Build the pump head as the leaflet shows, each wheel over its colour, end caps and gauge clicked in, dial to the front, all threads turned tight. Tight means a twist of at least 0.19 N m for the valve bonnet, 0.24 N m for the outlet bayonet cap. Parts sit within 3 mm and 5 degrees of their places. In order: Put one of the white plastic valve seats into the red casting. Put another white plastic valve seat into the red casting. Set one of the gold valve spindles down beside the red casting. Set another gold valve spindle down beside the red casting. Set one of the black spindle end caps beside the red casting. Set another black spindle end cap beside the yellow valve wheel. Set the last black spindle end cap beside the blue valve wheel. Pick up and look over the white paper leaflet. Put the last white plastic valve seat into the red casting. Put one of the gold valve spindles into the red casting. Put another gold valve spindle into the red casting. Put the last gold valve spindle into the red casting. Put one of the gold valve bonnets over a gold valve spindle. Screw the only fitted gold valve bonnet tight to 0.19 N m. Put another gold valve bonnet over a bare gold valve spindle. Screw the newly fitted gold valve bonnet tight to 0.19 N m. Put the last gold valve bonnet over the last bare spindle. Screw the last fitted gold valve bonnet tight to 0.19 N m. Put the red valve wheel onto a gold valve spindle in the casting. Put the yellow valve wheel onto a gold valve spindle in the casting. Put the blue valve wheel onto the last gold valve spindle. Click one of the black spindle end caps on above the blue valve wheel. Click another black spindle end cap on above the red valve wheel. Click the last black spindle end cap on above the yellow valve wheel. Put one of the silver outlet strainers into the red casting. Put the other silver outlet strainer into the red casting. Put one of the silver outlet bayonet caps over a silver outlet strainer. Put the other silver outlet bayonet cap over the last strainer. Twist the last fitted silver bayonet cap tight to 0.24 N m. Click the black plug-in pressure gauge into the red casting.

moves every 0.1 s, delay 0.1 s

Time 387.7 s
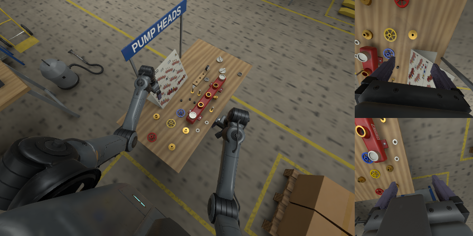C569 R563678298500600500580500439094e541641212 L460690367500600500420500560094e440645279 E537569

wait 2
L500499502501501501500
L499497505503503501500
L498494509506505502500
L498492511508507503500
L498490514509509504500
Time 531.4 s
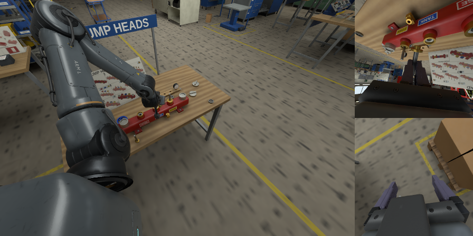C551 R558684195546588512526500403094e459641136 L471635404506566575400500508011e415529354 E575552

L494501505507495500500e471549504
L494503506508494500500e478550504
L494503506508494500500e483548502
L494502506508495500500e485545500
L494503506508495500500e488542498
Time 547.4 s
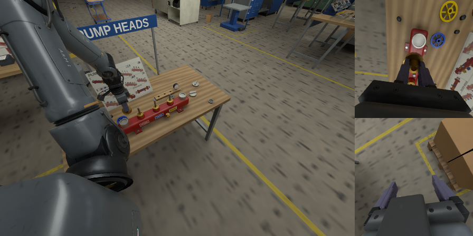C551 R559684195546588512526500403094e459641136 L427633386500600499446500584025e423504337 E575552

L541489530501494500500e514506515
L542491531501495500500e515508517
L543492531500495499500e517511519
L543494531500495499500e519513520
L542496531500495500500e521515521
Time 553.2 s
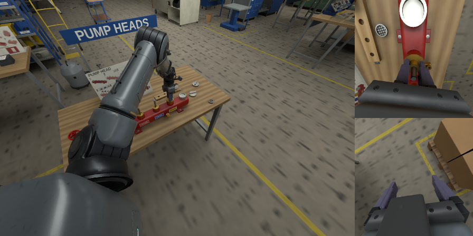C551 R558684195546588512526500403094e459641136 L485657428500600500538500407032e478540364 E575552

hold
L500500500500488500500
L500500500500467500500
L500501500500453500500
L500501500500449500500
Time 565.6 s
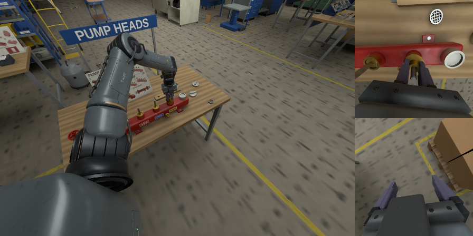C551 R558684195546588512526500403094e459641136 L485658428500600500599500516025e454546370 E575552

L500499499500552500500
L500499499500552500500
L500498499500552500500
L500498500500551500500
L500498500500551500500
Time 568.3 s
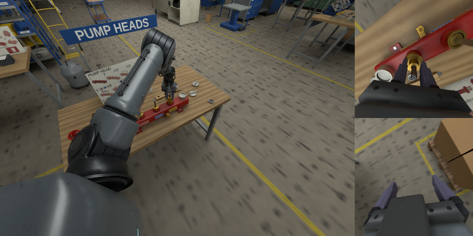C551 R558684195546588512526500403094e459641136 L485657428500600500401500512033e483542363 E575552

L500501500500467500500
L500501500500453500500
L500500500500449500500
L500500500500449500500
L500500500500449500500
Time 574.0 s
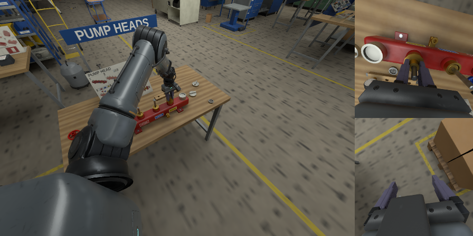C551 R559684195546588512526500403094e459641136 L485657428500600500412500452025e477539364 E575552

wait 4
L499498501
hold
hold
hold
L500498501500514500500
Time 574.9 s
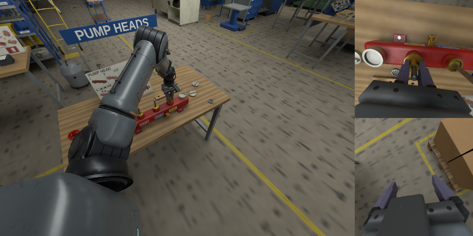C551 R559684195546588512526500403094e459641136 L485657428500600500412500453024e477539364 E575552

L500498501500525500500
L500498500500518500500
L500498500500508500500
hold
hold
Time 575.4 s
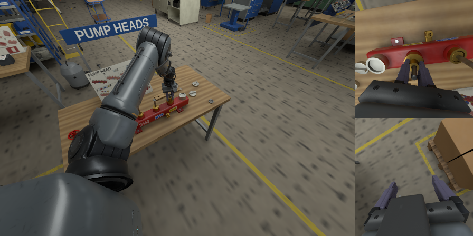C551 R558684195546588512526500403094e459641136 L485657428500600500403500475024e479540364 E575552

L500498500500516500500
L500498500500528500500
L500499500500521500500
hold
hold
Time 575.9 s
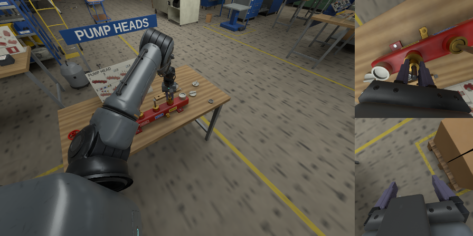C551 R558684195546588512526500403094e459641136 L485657428500600500400500500025e482541363 E575552

L500499501500501500512
hold
hold
hold
hold
hold
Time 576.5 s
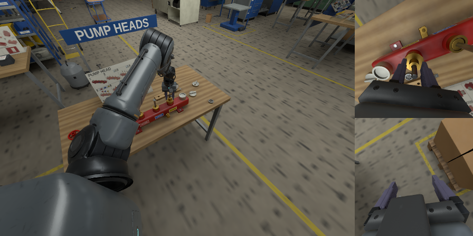C551 R558684195546588512526500403094e459641136 L485657428500600500400500501037e481541363 E575552

L500498499
L500489500
L499478500500499500500
L498467500500492500500
L495458499500483500500
L486452497500477500500
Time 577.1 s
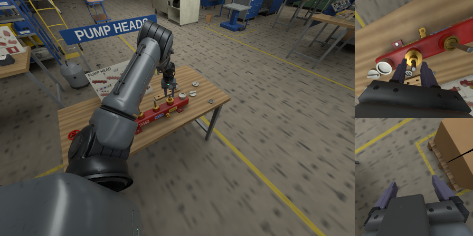C551 R558684195546588512526500403094e459641136 L484645428500600500400500493037e480531360 E575552

L475451495500474500500
L462460493500473501500
L451473491499473501500
L445488490499473500500
L442501490500472500500
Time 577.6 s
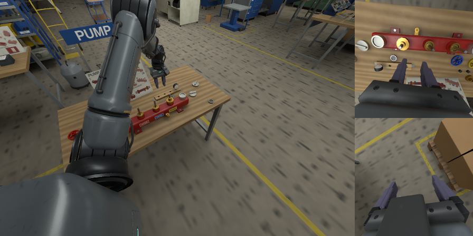C551 R559684195546588512526500403094e459641136 L465625425500600500416500446037e467515353 E575552

L442511489500473500500
L444517489500473500500
L446522490500473500500
L447526491500473501500
L449530491500473500500
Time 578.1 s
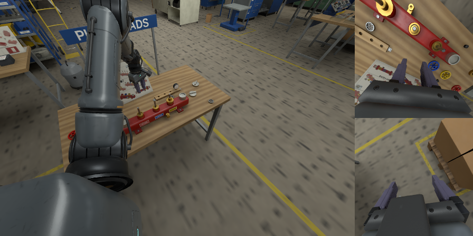C551 R558684195546588512526500403094e459641136 L434633419500600500455500411037e450517357 E575552

L452533491500473500500
L457537492500474500500
L462539493500475501500
L474535495500480501500
L486527498500486500500
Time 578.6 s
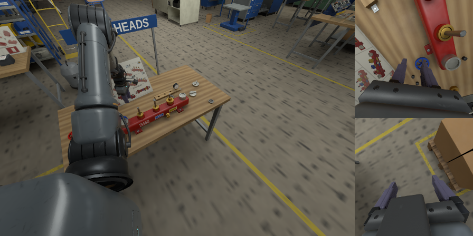C551 R558684195546588512526500403094e459641136 L410653415500600499503499400037e435530362 E575552

L495515500501492500500
hold
hold
hold
B499501501
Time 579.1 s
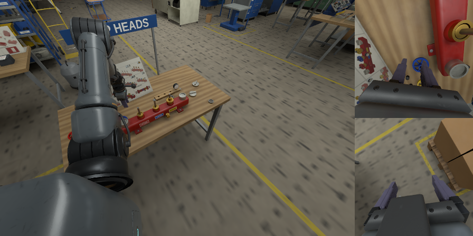C551 R558684195546588512526500403094e459641136 L408658414500600500513500401037e434533363 E575552

B492506508
B481514520
B468522532
B459528540
B456530544
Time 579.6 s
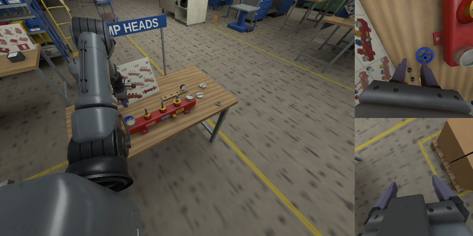C552 R554690189545588513528500404094e454647130 L398664406500600500515500401037e420539356 E575552

B460528542
B467523534
B479514521
B492505508
hold
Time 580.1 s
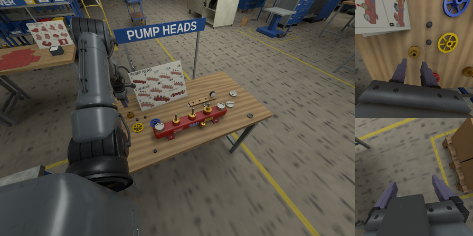C552 R560688194545588513526500403094e462644134 L409661413500600500513500401037e436537362 E575552

hold
hold
hold
hold
hold
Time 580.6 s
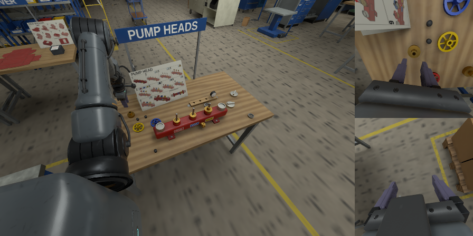C552 R562688193546588512526500403094e462644135 L412661413500600500512500401037e438537362 E575552

L500508500500500500503
L499516500
L500527499
L500535499
L500533499
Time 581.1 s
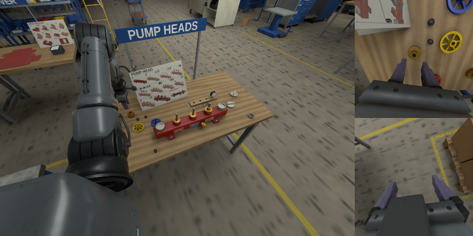C552 R562688193546588512525500403094e462644135 L412670413500600500512500401040e436545365 E575552

L500525499
L500513500
L500504501
hold
hold
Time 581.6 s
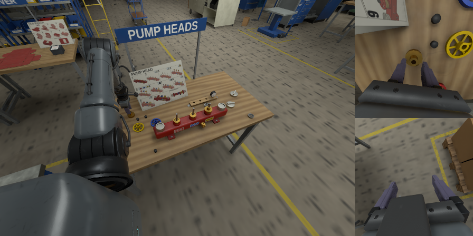C552 R562688193546588512525500403094e462644135 L412679413500600500512500401040e436551366 E575552

L500500499
hold
L500505500
L501513501
L501517500
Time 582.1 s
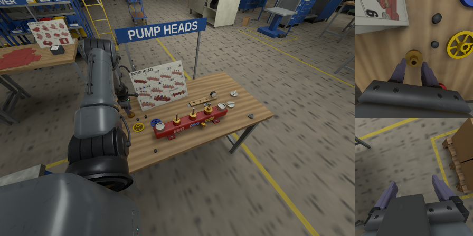C552 R562688193546588512526500403094e462644135 L412682413500600500512500401040e435553366 E575552

L501517500
L501512500
hold
hold
hold
hold
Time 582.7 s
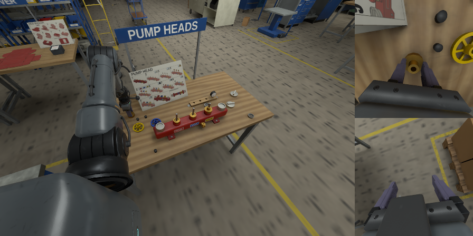C552 R562688193546588512525500403094e462644135 L413687413500600500512500401040e435557367 E575552

hold
L500501500
L501501499
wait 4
L500498500
L500491500
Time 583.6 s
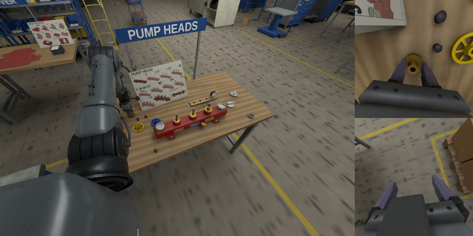C552 R562688193546588512526500403094e462644135 L413687413500600500512500401040e435557367 E575552

L500482500
L500476500
L500477500
L500491500
L500505500
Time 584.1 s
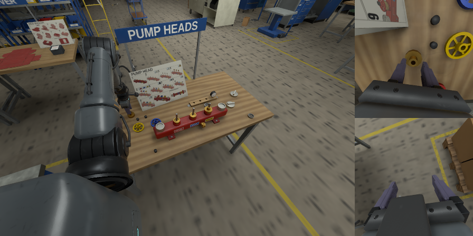C552 R562688193546588512525500403094e462644135 L413677413500600501512501401040e436549366 E575552

L500508499
hold
hold
hold
L500509500
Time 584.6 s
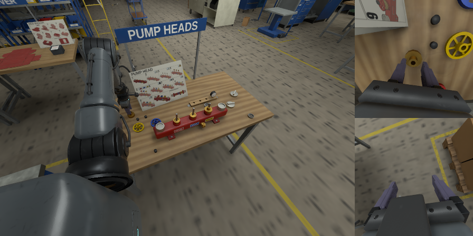C552 R562688193546588512526500403094e462644135 L413679413500600500512500401040e436551366 E575552

L500517501
L500518500
L500515501
L500509501
hold
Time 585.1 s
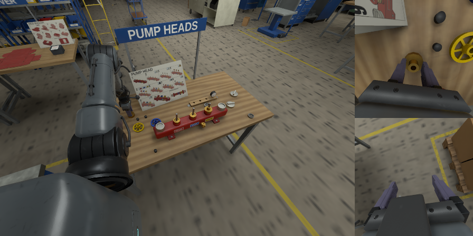C552 R562688193546588512526500403094e462644135 L413687413500600500512500401040e435558367 E575552

hold
L500499499500500500473
hold
L499500500
hold
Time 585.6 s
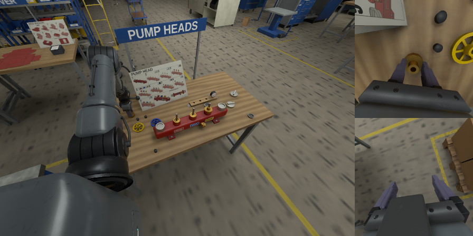C552 R562688193546588512525500403094e462644135 L413687413500600500512500401034e435558367 E575552

hold
hold
L501498500
L501489500
L501478500500497500500
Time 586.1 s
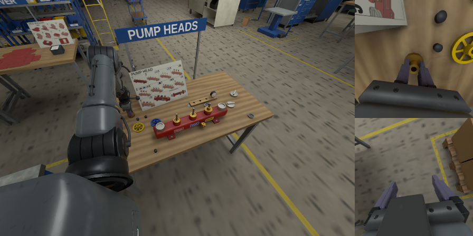C552 R562688193546588512525500403094e462644135 L413686413500600500512500401025e435556367 E575552

L506467500500486500500
L515461498500474500500
L525462496500468500500
L533466494500465500500
L538470493500464500500e497469486
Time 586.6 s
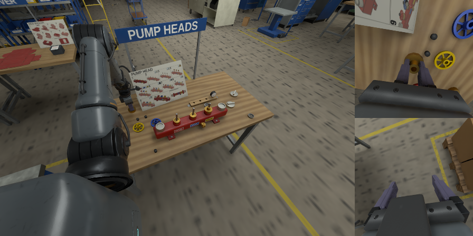C552 R562688193546588512525500403094e462644135 L423667411500600501557501418025e437537361 E575552

L541473493499465499500
L542475493499465499500
L543477493500464500500
L544479493500464500500
L545480492500464500500
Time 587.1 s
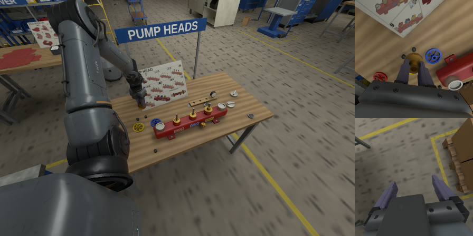C552 R562688193546588512525500403094e462644134 L446654406500600500596500472025e435526355 E575552

L545481492500464500500
L546483492500465500500
L546484492500465499500
L546485492500464499500
L547486492499464500500
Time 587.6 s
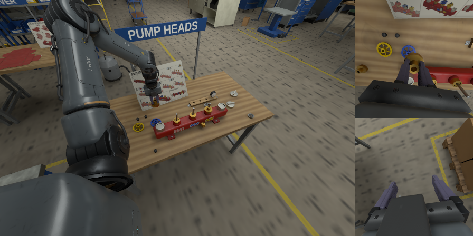C552 R562688193546588512525500403094e462644134 L471644401500600501592500539025e434526355 E575552

L547486492499464500500
L547487492500464500500
L548489492500464500500
L548491491500464500500e518518513
L548491492500464499500e522519513
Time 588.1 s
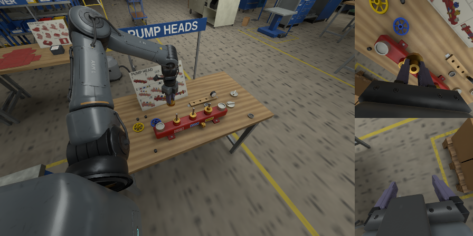C552 R562688193546588512525500403094e462644134 L497638396499600500547500588025e441534361 E575552

L548492492500465499500e526517512
L549494492500465500500e533512509
L549498492501464500500e539506505
L547503492500466499500e540501501
L536510493500472499500
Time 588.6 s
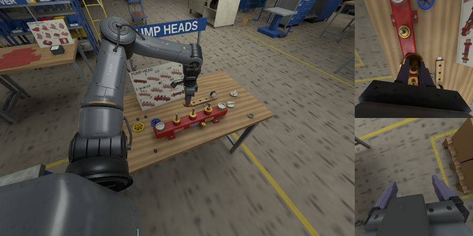C552 R562687193546588512525500403094e463644134 L523637392499600500482500598025e460539365 E575552

L523514495500479499500
L511509498500488499500
hold
hold
hold
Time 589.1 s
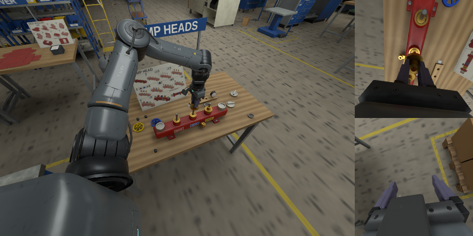C552 R562688193546588512525500403094e462644135 L529641391500600500462500593025e466541365 E575552

L500505501
L500510501
L500512501
L500513501
L500520500
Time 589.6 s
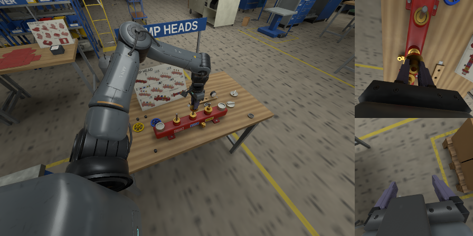C552 R562688193546588512525500403094e462644135 L529646391500600500462500593025e467543366 E575552

L500526499
L500527500
L500525500
L500518500
L500510500
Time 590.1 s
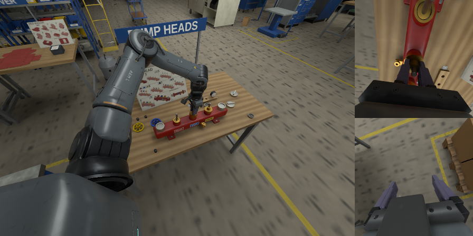C552 R562688193546588512525500403094e462644135 L529660391500600500462500593025e471549367 E575552

L501504501
hold
hold
L501500500500522500500
L501500500500544500500
